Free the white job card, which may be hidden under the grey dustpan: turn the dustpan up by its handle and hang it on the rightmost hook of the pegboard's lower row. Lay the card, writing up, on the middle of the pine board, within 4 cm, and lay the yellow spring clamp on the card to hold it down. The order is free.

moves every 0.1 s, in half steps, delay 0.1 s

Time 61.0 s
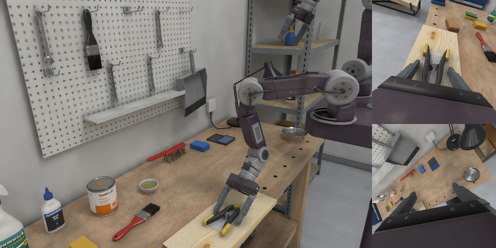C520 R623533609459591512581529551110e688489553 L528672462446563444428499569086e555566502

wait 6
L503498501
hold
hold
hold
L506478504
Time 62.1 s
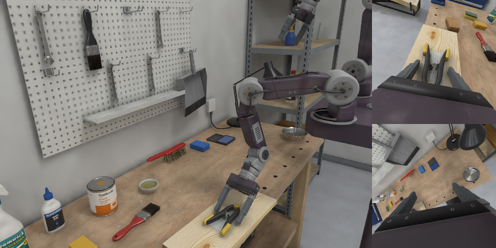C520 R623533609459591512581529551110e688489553 L528672462446564445428499569086e555565502

L510456507
L513432514
L520418519
L530412526
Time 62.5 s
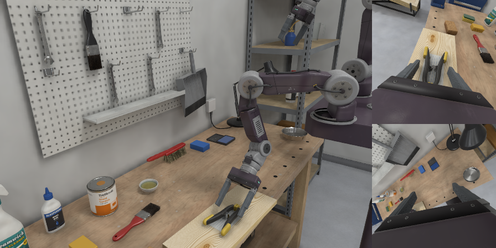C520 R623533609460591512581529551110e688489553 L530664464446564445428499569086e555558504

L535414532
L537420536
L535430532
L527446525
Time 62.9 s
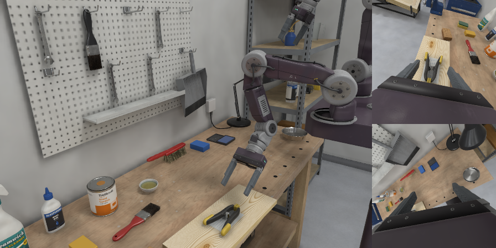C520 R623533609460591512581529551110e688489553 L537644471446564445428499569086e564537515

L519462518
L511480508
hold
hold
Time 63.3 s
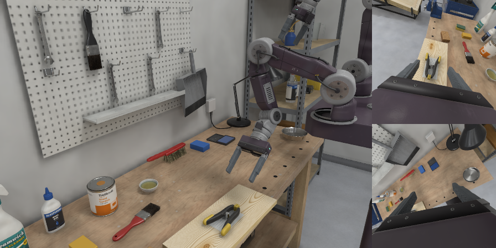C520 R623533609459591512581529551110e688489553 L541637474446564445428499569086e567532518

hold
hold
hold
hold
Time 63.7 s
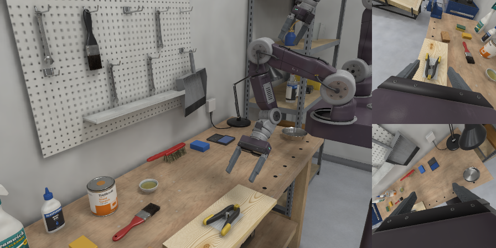C520 R623533609459591512581529551110e688489553 L541638474446564445428499569086e567532518

hold
hold
hold
hold
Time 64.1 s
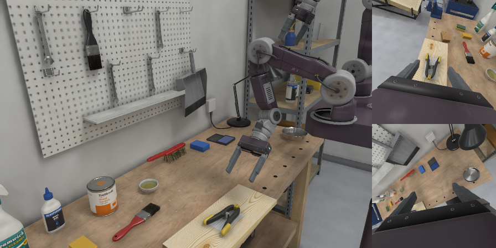C520 R623533609459591512581529551110e688489553 L541637474446564445428499569086e567532518

hold
hold
hold
hold
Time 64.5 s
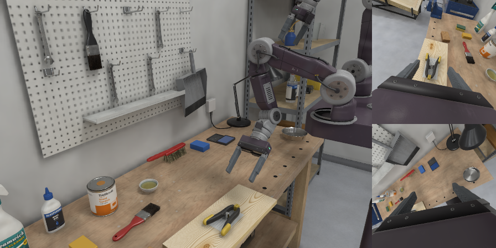C520 R623533609459591512581529551110e688489553 L541638474446564445428499569086e567532518

done
